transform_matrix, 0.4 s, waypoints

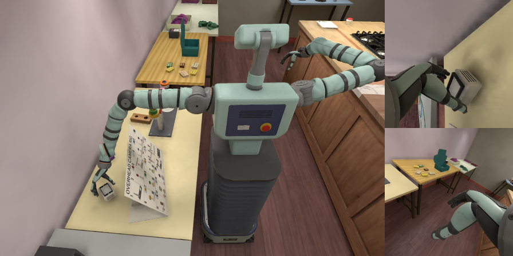R 412 -293 1167, -5 40 -91, 99 13 0, 71, tips 13 -3 105, 17 81 105, 3 81 105. L -181 708 818, -35 -31 -88, 66 -75 0, 77, tips 13 5 105, 18 -84 106, 3 -84 106. Base. Camera -711 260 1762, 71 0 -70, -1 -100 -1
right matrix: -0.118 0.992 -0.048 0.412 0.907 0.127 0.401 -0.293 0.404 0.003 -0.915 1.167; gripper: 0.071; thumb: 0.013 -0.003 0.105; index: 0.017 0.081 0.105; middle: 0.003 0.081 0.105
left matrix: 0.664 0.659 -0.354 -0.181 0.580 -0.752 -0.312 0.708 -0.472 0.002 -0.882 0.818; gripper: 0.077; thumb: 0.013 0.005 0.105; index: 0.018 -0.084 0.106; middle: 0.003 -0.084 0.106
base: 0.000 0.000 0.000

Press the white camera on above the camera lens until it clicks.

right matrix: -0.121 0.992 -0.044 0.412 0.902 0.128 0.411 -0.293 0.414 0.010 -0.910 1.167; gripper: 0.072; thumb: 0.013 -0.003 0.104; index: 0.017 0.082 0.105; middle: 0.003 0.082 0.105
left matrix: 0.665 0.664 -0.341 -0.181 0.587 -0.748 -0.309 0.708 -0.461 0.005 -0.888 0.800; gripper: 0.068; thumb: 0.013 0.000 0.104; index: 0.018 -0.081 0.105; middle: 0.003 -0.080 0.105
base: 0.000 0.000 -0.001
